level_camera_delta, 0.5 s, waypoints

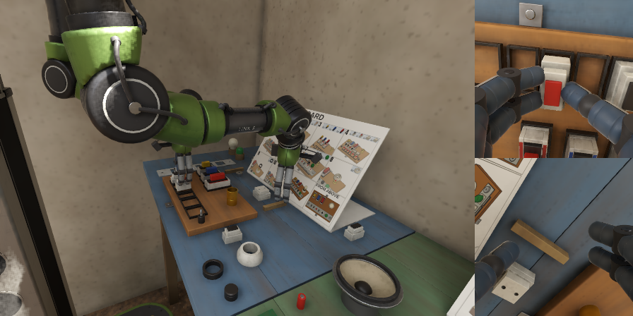R 144 334 611, 0 100 0, -33 0 -94, 57, tips 0 -38 145, 12 36 147, -12 36 147. L -160 341 685, 0 100 -8, -45 7 89, 13, tips 0 14 144, 12 -15 146, -12 -15 146. Base. Camera 1226, 1 36 93, 100 -3 0

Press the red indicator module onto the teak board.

R500500500500500500501t500500500i500500500m500500500 L500514500499500502487t500476489i500524488m500524488 B500500500
